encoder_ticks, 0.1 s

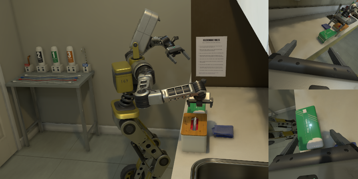R joints 93 113 -87 107 -51 82 -70, 296 -430 122, 28 59 -76, 90 -44 0, 110. L joints 100 52 -74 133 -88 45 21, 352 -1 260, 30 -81 -50, -94 -35 0, 110. Torso joints 361. Base. Camera -343 -1866 881, 17 91 -38, 97 -21 -8
3109,3331,1057,3268,1463,2976,1249,110,3187,2638,1205,3566,1051,2562,2291,110,361,0,0,2048

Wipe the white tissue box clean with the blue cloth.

3136,3275,1065,3132,1437,3061,1208,110,3187,2638,1204,3566,1051,2562,2291,110,361,0,0,2048
